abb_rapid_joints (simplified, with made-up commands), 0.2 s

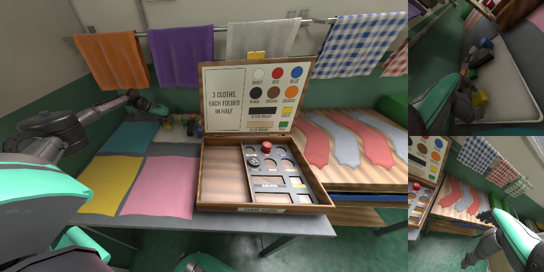R joints 50 113 -18 122 105 -69 24, 404 -377 339, 0 0 -100, 100 0 0, 96, tips 15 -12 123, 21 106 124, 4 106 125, -13 107 122, -28 104 102. L joints 76 62 -77 45 128 -60 -89, 585 515 38, 18 7 -98, -61 79 -6, 26, tips 15 -19 124, 15 -76 126, 6 -43 74, -10 -40 66, -21 -39 59. Torso joints 233. Base. Head 26 35. Camera 139 38 490, 65 36 -68, 43 -90 -6
T_ROB_R: MoveAbsJ [50.4,113.3,-17.7,121.9,104.6,-68.5,24.3], v10, fine, tool0;
T_ROB_R: g_MoveTo 96.0;
T_ROB_R: Set_thumb [14.9,-12.0,123.1];
T_ROB_R: Set_index [21.1,105.6,124.2];
T_ROB_R: Set_middle [3.9,106.3,125.3];
T_ROB_R: Set_ring [-12.6,106.7,121.6];
T_ROB_R: Set_little [-28.2,104.3,102.2];
T_ROB_L: MoveAbsJ [75.9,62.2,-77.4,45.2,127.9,-59.6,-89.0], v10, fine, tool0;
T_ROB_L: g_MoveTo 26.0;
T_ROB_L: Set_thumb [15.2,-18.6,124.3];
T_ROB_L: Set_index [15.1,-75.7,125.7];
T_ROB_L: Set_middle [6.3,-43.5,73.8];
T_ROB_L: Set_ring [-9.7,-39.8,65.8];
T_ROB_L: Set_little [-21.0,-39.1,59.4];
Set_torso [233.2];
Set_base [0.0,0.0,0.0];
Set_head [25.8,35.5];

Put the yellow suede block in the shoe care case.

T_ROB_L: MoveAbsJ [75.2,61.8,-77.2,44.7,128.1,-59.1,-89.5], v40, fine, tool0;
T_ROB_L: g_MoveTo 25.8;
T_ROB_L: Set_thumb [15.1,-18.3,124.2];
T_ROB_L: Set_index [15.0,-75.5,125.7];
T_ROB_L: Set_ring [-9.8,-39.7,65.8];
T_ROB_L: Set_little [-21.6,-39.1,59.4];
Set_base [0.0,0.1,0.0];
